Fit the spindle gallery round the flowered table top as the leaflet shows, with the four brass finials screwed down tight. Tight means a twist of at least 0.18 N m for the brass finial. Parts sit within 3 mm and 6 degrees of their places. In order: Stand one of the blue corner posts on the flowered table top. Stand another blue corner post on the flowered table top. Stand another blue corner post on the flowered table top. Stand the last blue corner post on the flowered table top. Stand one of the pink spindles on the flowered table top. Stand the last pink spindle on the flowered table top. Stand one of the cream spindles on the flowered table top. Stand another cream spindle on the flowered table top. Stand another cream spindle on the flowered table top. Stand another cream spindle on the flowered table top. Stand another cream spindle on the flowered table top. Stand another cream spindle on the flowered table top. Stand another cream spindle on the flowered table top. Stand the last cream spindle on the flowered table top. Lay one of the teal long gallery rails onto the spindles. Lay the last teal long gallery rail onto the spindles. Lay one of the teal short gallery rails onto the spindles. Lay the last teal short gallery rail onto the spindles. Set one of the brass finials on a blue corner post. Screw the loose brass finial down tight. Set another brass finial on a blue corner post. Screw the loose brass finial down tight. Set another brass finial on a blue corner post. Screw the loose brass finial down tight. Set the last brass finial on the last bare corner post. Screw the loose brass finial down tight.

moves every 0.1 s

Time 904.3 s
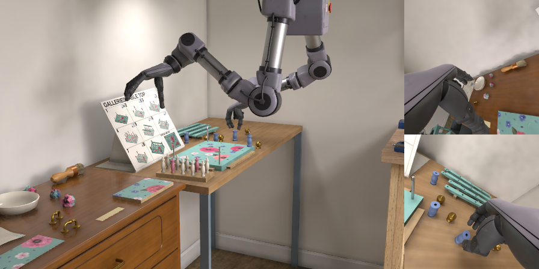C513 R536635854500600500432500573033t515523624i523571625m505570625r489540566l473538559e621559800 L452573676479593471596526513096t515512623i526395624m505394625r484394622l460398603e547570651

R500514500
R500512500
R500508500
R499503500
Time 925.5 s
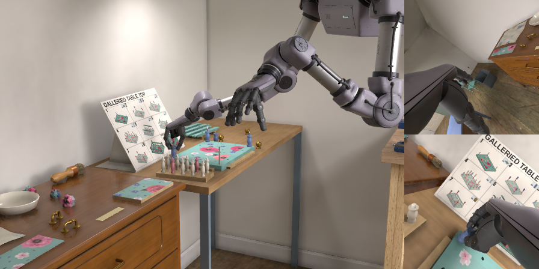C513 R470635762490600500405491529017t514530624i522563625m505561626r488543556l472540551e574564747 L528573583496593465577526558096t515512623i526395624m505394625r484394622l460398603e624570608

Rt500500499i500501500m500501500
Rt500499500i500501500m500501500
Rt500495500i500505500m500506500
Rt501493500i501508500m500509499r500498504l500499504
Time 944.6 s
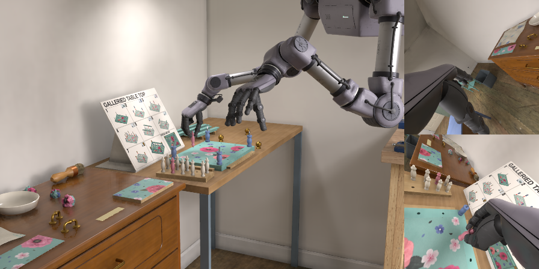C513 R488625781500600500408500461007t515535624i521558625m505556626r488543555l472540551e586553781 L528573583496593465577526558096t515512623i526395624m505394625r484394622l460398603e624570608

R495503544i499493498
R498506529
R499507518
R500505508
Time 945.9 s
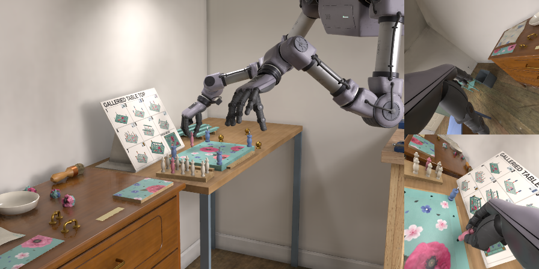C513 R487630795497600500408497462007t515535624i521558625m505556626r488543555l472540551e580549783 L528573583496593465577526558096t515512623i526395624m505394625r484394622l460398603e624570608

R500505501500500502500
R501506500500500502500
R501506500
R500506500
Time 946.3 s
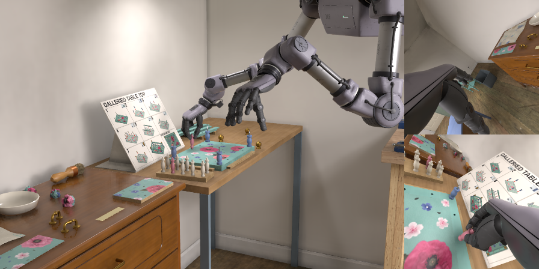C513 R487632796495600500408495461007t515535624i521558625m505556626r488543555l472540551e580550782 L528573583496593465577526558096t515512623i526395624m505394625r484394622l460398603e624570608

R499505500
R500505500
R500505500
hold
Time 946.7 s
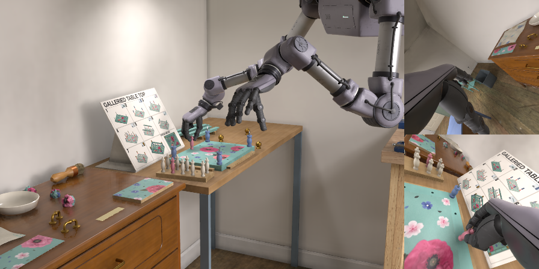C513 R487634796494600500408495461007t515535624i521558625m505556626r488543555l472540551e578550781 L528573583496593465577526558096t515512623i526395624m505394625r484394622l460398603e624570608

R500501500
hold
hold
Rt501509497i500495498m500496498
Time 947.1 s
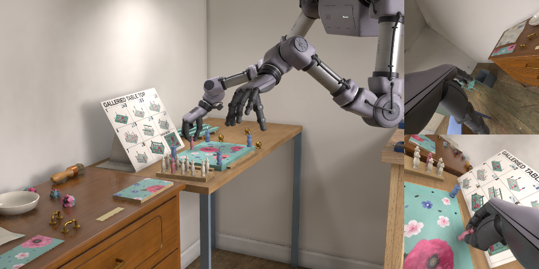C513 R487635796494600500408495461007t515535624i521558625m505556626r488543555l472540551e578550781 L528573583496593465577526558096t515512623i526395624m505394625r484394622l460398603e624570608

R500500500499499500500t500503499i500498499m500499499
Rt500499500i500501500m500501500
R500500500500500500500
R500500500i500501500m500501500
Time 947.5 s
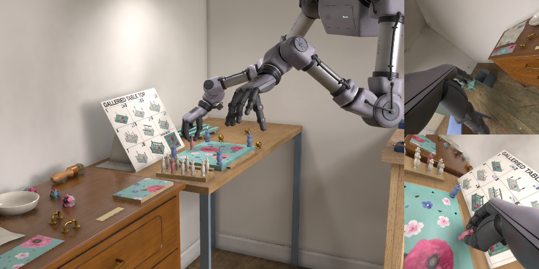C513 R487635796494600500408495461011t515533624i522560626m505557626r488543555l472540551e577550781 L528573583496593465577526558096t515512623i526395624m505394625r484394622l460398603e624570608

Rt500499500i500501500m500501500
Rt500497500i500503500m500503500
Rt500493500i501507500m500509500r500499503l500499502
Rm500509500r500498506l500499504
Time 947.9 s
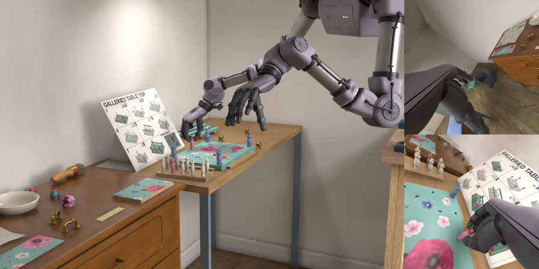C513 R487635796494600500408495461017t515530624i522563626m505561626r488542556l472540551e577550781 L528573583496593465577526558096t515512623i526395624m505394625r484394622l460398603e624570608

Rt500497500i500504500r500498508l500499504
R500499500m500502500l500499505
R500491498500499500500r500500504l500499504
R499482494500498500500l500499504
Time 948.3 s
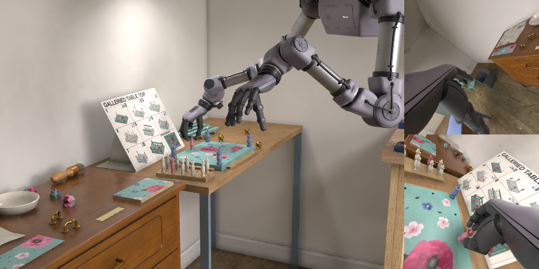C513 R487632795494600500408495460025t515527624i522567626m505567626r489540565l473538558e578550781 L528573583496593465577526558096t515512623i526395624m505394625r484394622l460398603e624570608

R496476483500497499500r500500502
R494475471500497499500
R491481459500497499500
R491490453500497499500
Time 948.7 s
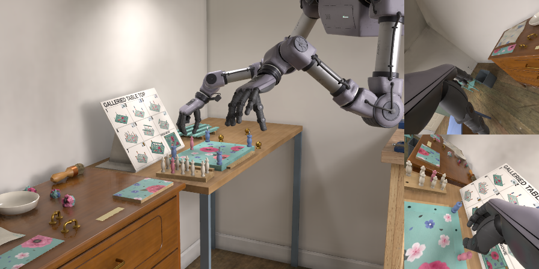C513 R484624782496600500410496456025t515527624i522567626m505567626r489540566l473537560e583551782 L528573583496593465577526558096t515512623i526395624m505394625r484394622l460398603e624570608

R489497450
R490500451500498499500
R490501451500497499500
R489501449500497499500
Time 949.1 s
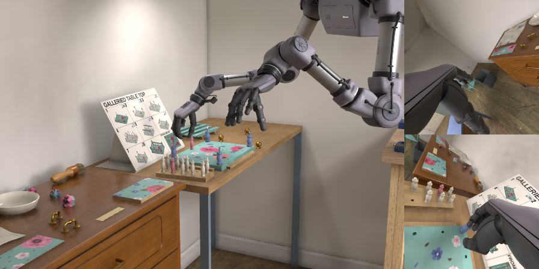C513 R481623765497600500411497454025t515527624i522567626m505567626r489540566l473537560e581558770 L528573583496593465577526558096t515512623i526395624m505394625r484394622l460398603e624570608

R489502449500497499500
R490502450500497499500
R490502450
R489501450500498499500
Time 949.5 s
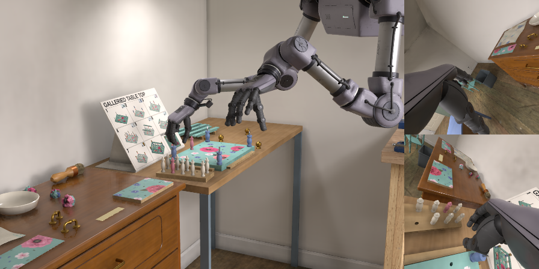C513 R476624744498600500413498451025t515527624i522567626m505567626r489540566l473537560e577563754 L528573583496593465577526558096t515512623i526395624m505394625r484394622l460398603e624570609

R490502451500498499500
R489502452500498500500
R491504454500498500500
R492505460500497499500
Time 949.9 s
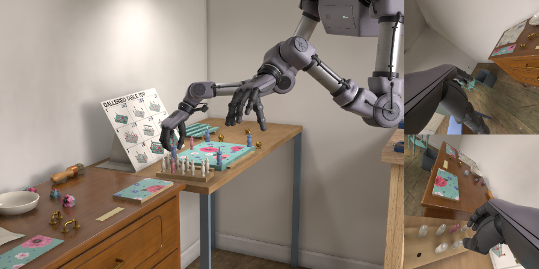C513 R472625725499600500414499448025t515527624i522567626m505567626r489540566l473537560e572564739 L528573583496593464577526558096t515512623i526395624m505394625r484394622l460398603e624570609

R494507472
R497507484501498500500
R499505493
hold
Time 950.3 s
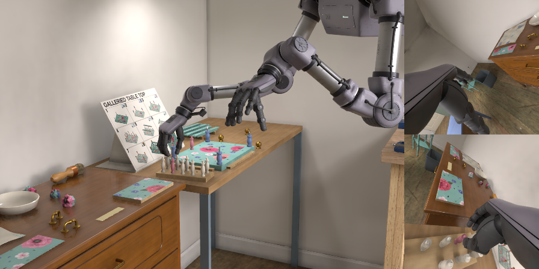C513 R470628716500600500416500446025t515527624i522567626m505567626r489540566l473537560e568563732 L528573583496593465577526558096t515512623i526395624m505394625r484394622l460398603e624570608

hold
R500500501
hold
hold
R500500501
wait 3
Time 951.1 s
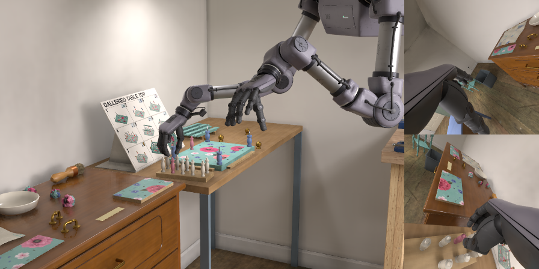C513 R470628717500600500416500446025t515527624i522567626m505567626r489540566l473537560e568563732 L528573583496593465577526558096t515512623i526395624m505394625r484394622l460398603e624570608

R501506501
R501511501
R501515501
R500516500
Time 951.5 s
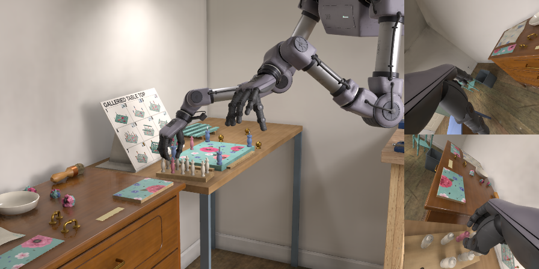C513 R471633717500600500416500446025t515527624i522567626m505567626r489540566l473537560e568563732 L528573583496593465577526558096t515512623i526395624m505394625r484394622l460398603e624570608

R500514500
R500509500
R500504500
R500502500
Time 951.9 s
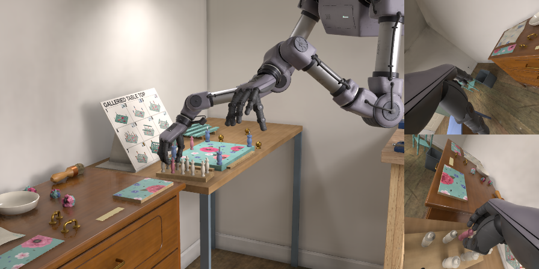C513 R470636717500600500416500446025t515527624i522567626m505567626r489540566l473537560e566562731 L528573583496593465577526558096t515512623i526395624m505394625r484394622l460398603e624570608

hold
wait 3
R500500499
R500499499
hold
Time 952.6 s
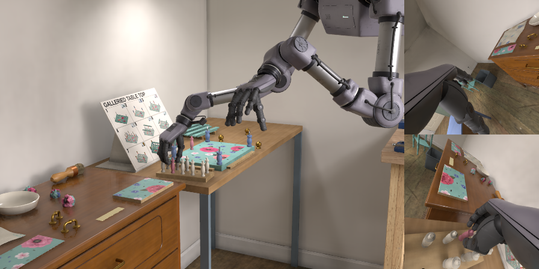C513 R470636717500600500416500446025t515527624i522567626m505567626r489540566l473537560e566562731 L528573583496593465577526558096t515512623i526395624m505394625r484394622l460398603e624570608

hold
hold
Rt500503500i500496500m500495500
Rt500505500i499494500m500494500
Rm500494500
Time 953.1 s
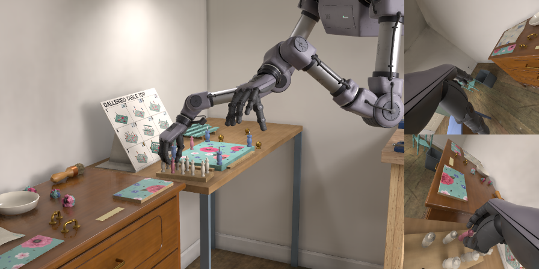C513 R470636717500600500416500446017t515530624i522563626m505562626r489540566l473537560e566562731 L528573583496593465577526558096t515512623i526395624m505394625r484394622l460398603e624570608

Rt500504500i499494500m500494499
Rt500504500i499494500m500494500
R500501500t500504500i499494500m500494500
Rt500499500i500498500m500495500
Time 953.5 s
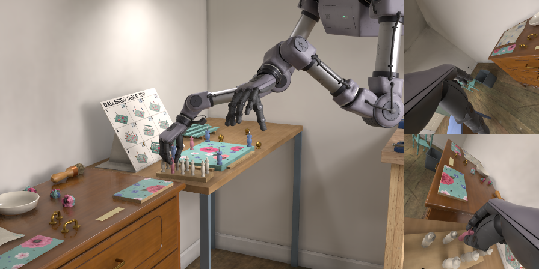C513 R470636717499600500416500446010t515532625i521557626m505556626r489540566l473537560e566562731 L528573583496593465577526558096t515512623i526395624m505394625r484394622l460398603e624570608

Rt500504499i500497499m500499499
Rt501510497i500496498m500498498r500500498l500500498
Rt501513497i500495498m500497498r500500497
Rt501511497m500496498l500500497
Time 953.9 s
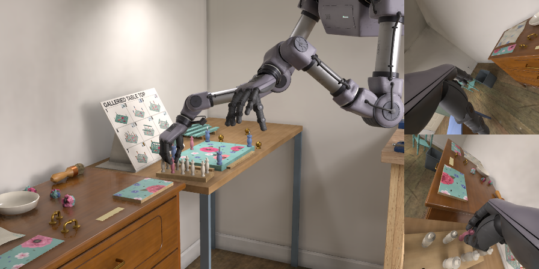C513 R470636717500600500416500446008t515534624i521557626m505556626r489540564l473537558e566562731 L528573583496593465577526558096t515512623i526395624m505394625r484394622l460398603e624570608

Rt501511497i499493498m500495498r500500497
Rr500500497l500500498
Rl500500498
Rr500500497l500500498
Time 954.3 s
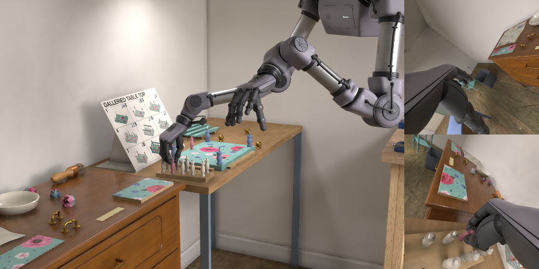C513 R470636717500600500416500446008t515534624i521557626m505556626r489540561l473537555e566562731 L528573583496593465577526558096t515512623i526395624m505394625r484394622l460398603e624570608

Rt502512496m500495497l500500498
R500499500r500501497l500501498
R500490500l500501498
R500480500500502500500
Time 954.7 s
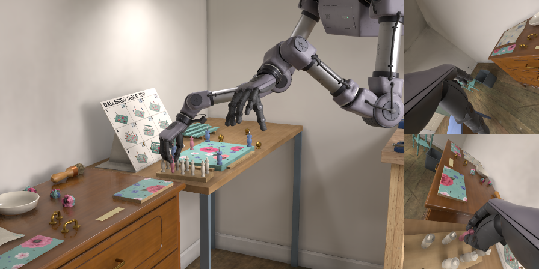C513 R470633717499600500416500446008t515534624i521557626m505556625r488541557l473538553e567563731 L528573583496593465577526558096t515512623i526395624m505394625r484394622l460398603e624570608

R501467501499505499500i499492497r500501498l500501498
R504459504499507499500
R515463514500509500500
R527474525500509500500
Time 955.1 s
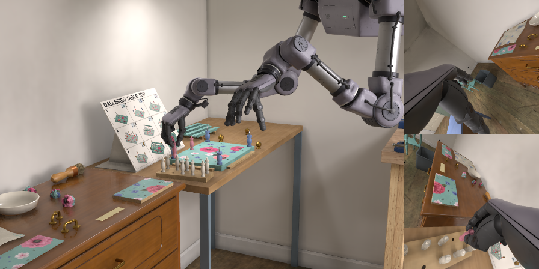C513 R472620719499600500411499454008t515534624i521557626m505556625r488542556l472539551e574566734 L528573583496593465577526558096t515512623i526395624m505394625r484394622l460398603e624570608

R537487533500509499500
R538495535500507499500
R538501535500507500500
R539504536500507500500
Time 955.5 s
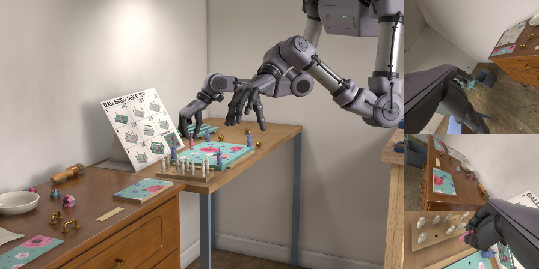C513 R490617734499600500406499465008t515534624i521557626m505556625r488542556l472539551e590568747 L528573583496594465577526558096t515512623i526395624m505394625r484394622l460398603e624570608

R540505536500507500500
R538504535500507500500
R538504535500507500500
R538504535500507499500
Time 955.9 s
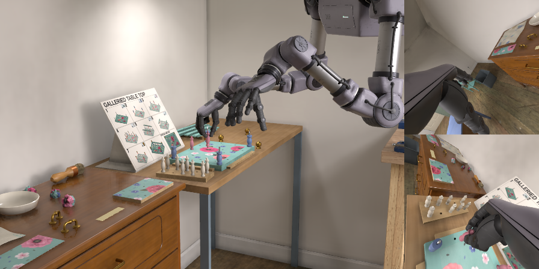C513 R503618747499600500404499474008t515534624i521557626m505556625r488542556l472539551e607565763 L528573583496594465577526558096t515512623i526395624m505394625r484394622l460398603e624570608

R539504536500507499500
R539504536500507500500
R538506535500507500500
R537508533500507500500
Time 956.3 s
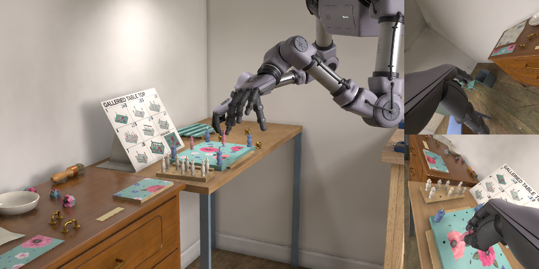C513 R521620763500600500401500485008t515534624i521557626m505556625r488542556l472539551e621553781 L528573583496594465577526558096t515512623i526395624m505394625r484394622l460398603e624570608

R534512531500507500500
R528516525500507500500
R517517515500506500500
R508515507500505500500
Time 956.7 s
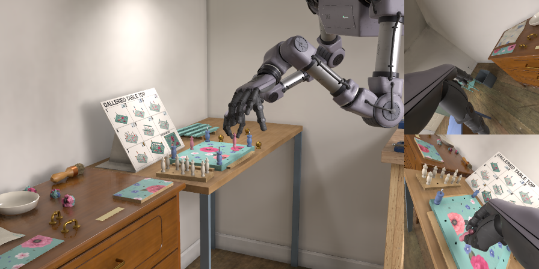C513 R531626772500600500400500494008t515534624i521557626m505556625r488542556l472539551e629545787 L528573583496593465577526558096t515512623i526395624m505394625r484394622l460398603e624570608

R503509503
hold
R500500500
hold
hold
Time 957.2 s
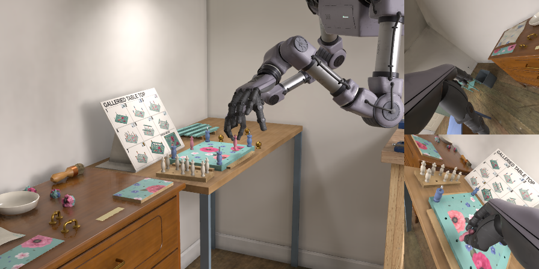C513 R532628772500600500400500495008t515534624i521557626m505556625r488542556l472539551e629547785 L528573583496593465577526558096t515512623i526395624m505394625r484394622l460398603e624570608

R500502500
R500504500
R500506500499500500500
R500506501499500501500
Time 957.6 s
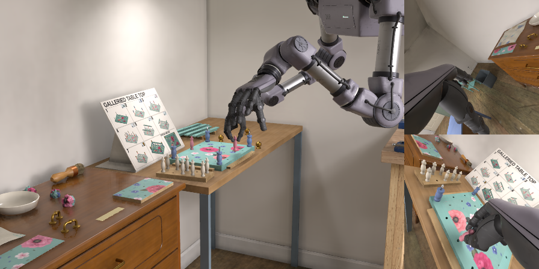C513 R532629772500600500400500495008t515534624i521557626m505556625r488542556l472539551e629548784 L528573583496593465577526558096t515512623i526395624m505394625r484394622l460398603e624570608

R501506501499500501500
R501506500499500501500
R501506500499500500500
R500506500499500500500
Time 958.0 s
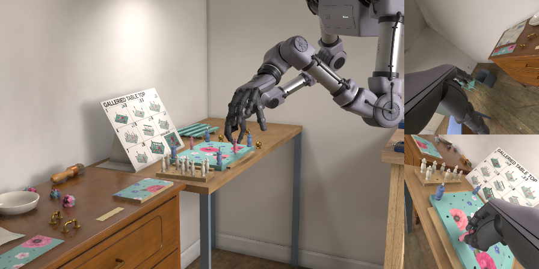C513 R532632772499600498400499495008t515534624i521557626m505556625r488542556l472539551e629549783 L528573583496593465577526558096t515512623i526395624m505394625r484394622l460398603e624570608

R500505500
R500506500
R500505500t501512496m500496498r500501500l500501500
R500505500
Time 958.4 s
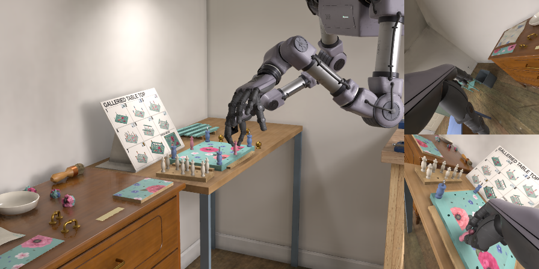C513 R532634772499600498400498495008t515534624i521557626m505556625r488543555l472540551e629550782 L528573583496593465577526558096t515512623i526395624m505394625r484394622l460398603e624570608

hold
hold
hold
Rt501509498i500494498m500497499
R500500500500499500500t500503499i500498499m500499499
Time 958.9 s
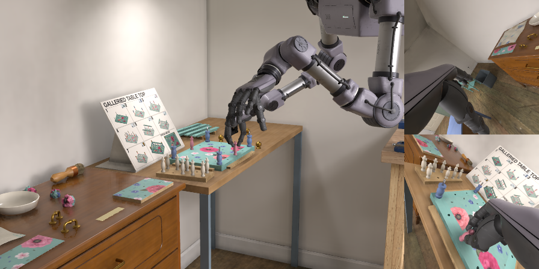C513 R532635772499600498400498495008t515534624i521557626m505556625r488543556l472540551e629550781 L528573583496593465577526558096t515512623i526395624m505394625r484394622l460398603e624570608

Rt500499500i500501500m500501500
R500500500500500500500
Ri500501500m500501500
Rt500499500i500501500m500501500
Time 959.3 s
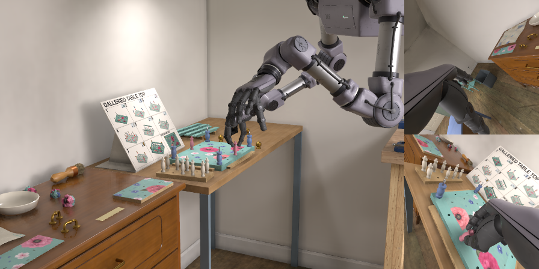C513 R532634772499600498400498495011t514532624i521559626m505558625r488543556l472540551e629550781 L528573583496593465577526558096t515512623i526395624m505394625r484394622l460398603e624570608

Rt500497500i500503500m500503500
Rt500493500i501508500m500508500r500499503l500499502
Rm500508500r500498506l501498505
Rt501497500r500497507l501498506
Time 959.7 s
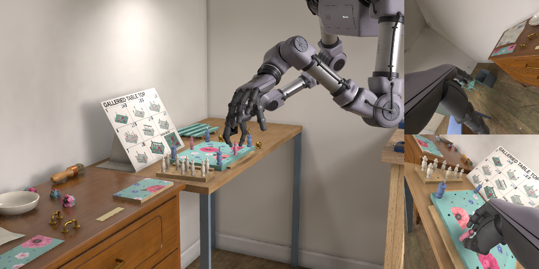C513 R532634772499600498400498495024t514526624i522565626m505564625r488542559l473539553e629550781 L528573583496593465577526558096t515512623i526395624m505394625r484394622l460398603e624570608

R500498500t501501500r500498506l500499505
R500490500r500499504l500500503
R498480499t500501500r500500503l500500502
R489472493
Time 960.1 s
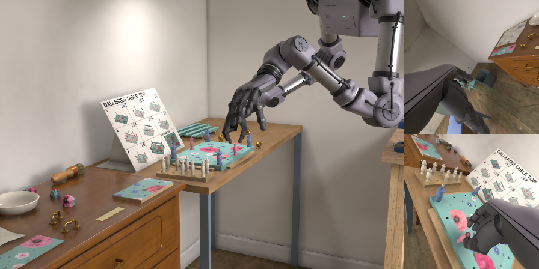C513 R531629772499600498400498495025t515527624i522567626m505566625r489540565l473538559e629548784 L528573583496593465577526558096t515512623i526395624m505394625r484394622l460398603e624570608

R478472485
R465481475
R458494469501500499500
R454500464
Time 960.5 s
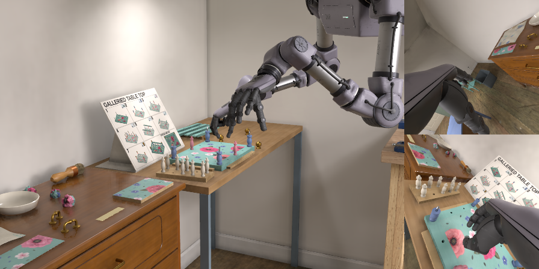C513 R519623763499600498400499495025t515527624i522567626m505566625r489540566l473538559e622555778 L528573583496593465577526558096t515512623i526395624m505394625r484394622l460398603e624570609

R454501465
R455501467
R454501466
R454501465
